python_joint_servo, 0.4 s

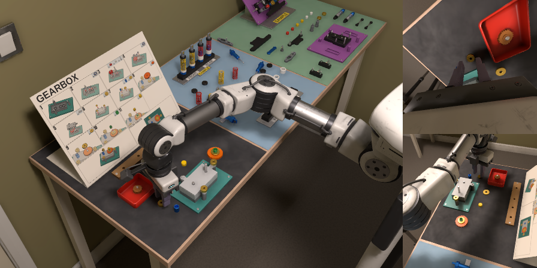R joints -11 97 -85 83 97 -96 9, 585 465 36, -1 0 -100, 100 -7 0, 28. Torso joints 511. Camera -7 815 952, 55 -45 -70, -64 -77 0
arm.servo_j([-0.200, 1.696, -1.478, 1.447, 1.689, -1.679, 0.157])
arm.gripper.move(0.028)
torso.move(0.511)

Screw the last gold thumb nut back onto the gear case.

arm.servo_j([-0.209, 1.677, -1.480, 1.434, 1.668, -1.674, 0.012])
